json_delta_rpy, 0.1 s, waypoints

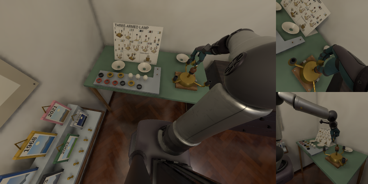R 521 -129 1006, -1 0 -100, 94 35 -1, 19, tips 15 28 124, 24 62 126, 6 62 125, -10 43 56, -22 42 51. Base. Camera 7 163 1427, 49 7 -87, 14 -99 0

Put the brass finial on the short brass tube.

{"arm": {"position": {"x": 20.8, "y": -41.9, "z": 12.3}, "rotation": {"roll": 0.0, "pitch": 0.1, "yaw": -2.5}, "grip": 0.04, "thumb": {"thumb_x": 0.9, "thumb_y": 8.2, "thumb_z": -2.5}, "index": {"index_x": -0.9, "index_y": -5.2, "index_z": -2.3}, "middle": {"middle_x": 0.8, "middle_y": -2.9, "middle_z": -1.5}, "ring": {"ring_x": -0.1, "ring_y": 0.3, "ring_z": -0.2}, "little": {"little_x": 0.4, "little_y": 0.0, "little_z": 0.0}}, "base": {"forward": 0.2, "left": 0.4, "turn_left": 0.0}}
